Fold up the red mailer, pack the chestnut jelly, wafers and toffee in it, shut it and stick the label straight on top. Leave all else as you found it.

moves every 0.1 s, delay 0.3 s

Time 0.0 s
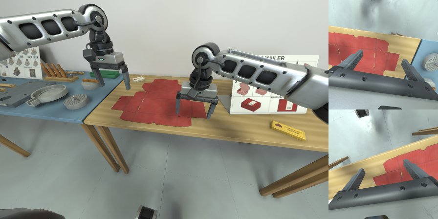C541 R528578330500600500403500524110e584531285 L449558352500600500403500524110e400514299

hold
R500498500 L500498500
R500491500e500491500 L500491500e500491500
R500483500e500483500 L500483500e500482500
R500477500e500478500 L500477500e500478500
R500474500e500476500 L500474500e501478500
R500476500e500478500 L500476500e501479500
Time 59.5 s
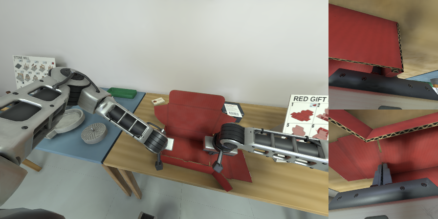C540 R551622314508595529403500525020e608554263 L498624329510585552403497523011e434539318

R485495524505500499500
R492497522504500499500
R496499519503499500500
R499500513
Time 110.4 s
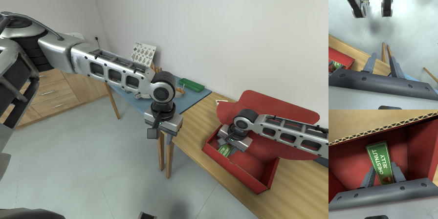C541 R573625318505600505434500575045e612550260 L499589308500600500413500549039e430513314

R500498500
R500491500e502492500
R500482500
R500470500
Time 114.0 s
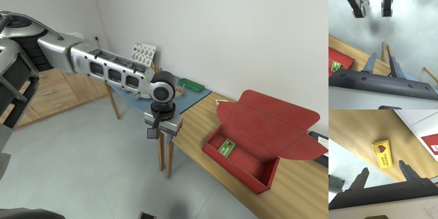C541 R673608185504597476598500518086e608537166 L499589308500600500413500549039e430513313

R503510497500499500500
R506522494500498500500
R506531495
R503535497
R501529500
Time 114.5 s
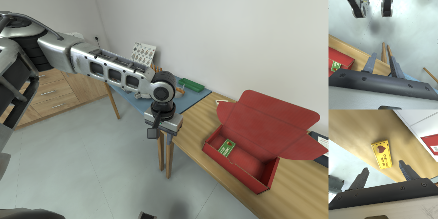C541 R673610185505597476598500519086e608538166 L499589308500600500413500549039e430513313

R500518500
R500508500
hold
hold
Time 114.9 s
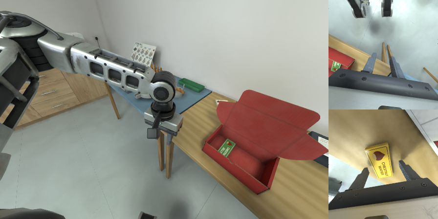C541 R675623183505597476598500520086e611541170 L499589308500600500413500549039e430513313

R500500500500500500460
R499500500500500500460
R500500500500500500460
R500500500500500500460
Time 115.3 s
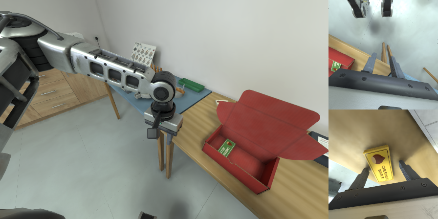C541 R675625183505597476598500520086e612542171 L499589308500600500413500549039e430513313

R500500500500500500490
R500500500500500500490
R500500500500500500490
hold
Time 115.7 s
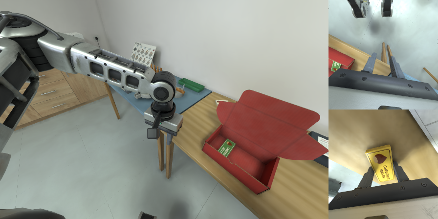C541 R675625183505597476598500520053e612542171 L499589308500600500413500549039e430513313

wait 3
R500487500
R499472502500499500500
R491461509500495500500e490492486
R483458520500490500500
R472470532500483500500
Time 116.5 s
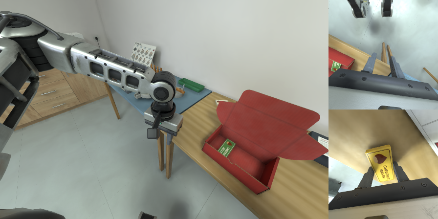C541 R675622183505597477598500520053e611541170 L498589308500600500413500549039e430513313

R464486542499477500500
R460495548499475501500
R459497549500475501500e499497500
R459497549501475501500e503500503
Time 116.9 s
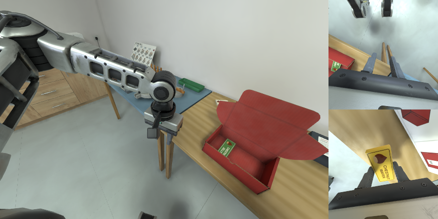C541 R666607194510597478592499539053e606536164 L499589308500600500413500549039e430513313

R458497549501475501500e507500507
R458497549500474501500e512500512
R459497549500474500500e516499517
R459497549500475500500e519502523
